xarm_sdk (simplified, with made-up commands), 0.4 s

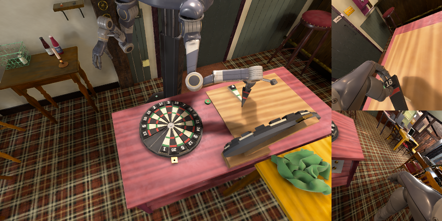R 336 -266 184, 0 0 -100, 100 0 0, 96, tips 15 -12 123, 21 106 124, 4 106 125, -13 107 122, -28 104 102. L 35 620 103, 0 0 -100, 100 4 0, 21, tips 16 -29 124, 23 -64 126, 6 -64 125, -10 -43 56, -22 -42 51. Base. Camera 904 545 887, -49 -31 -82, -50 87 -3
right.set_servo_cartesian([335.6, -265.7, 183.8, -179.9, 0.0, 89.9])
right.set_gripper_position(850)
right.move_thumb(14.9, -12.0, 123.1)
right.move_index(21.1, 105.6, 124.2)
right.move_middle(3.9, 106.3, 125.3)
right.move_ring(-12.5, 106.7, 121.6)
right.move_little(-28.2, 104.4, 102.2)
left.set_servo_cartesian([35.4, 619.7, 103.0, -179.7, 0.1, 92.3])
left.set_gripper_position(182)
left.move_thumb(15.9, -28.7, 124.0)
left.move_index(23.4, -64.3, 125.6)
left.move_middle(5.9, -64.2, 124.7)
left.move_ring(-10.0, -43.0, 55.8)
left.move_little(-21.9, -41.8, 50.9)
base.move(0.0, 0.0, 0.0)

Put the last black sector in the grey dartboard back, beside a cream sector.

right.set_servo_cartesian([335.3, -266.0, 183.9, -179.9, 0.0, 89.9])
left.set_servo_cartesian([136.3, 589.8, 104.0, -180.1, 0.1, 66.6])
left.set_gripper_position(52)
left.move_thumb(18.1, -50.3, 116.5)
left.move_index(22.4, -51.1, 121.5)
left.move_middle(5.9, -55.4, 121.6)
left.move_ring(-10.1, -43.2, 55.7)
left.move_little(-21.5, -41.8, 50.8)
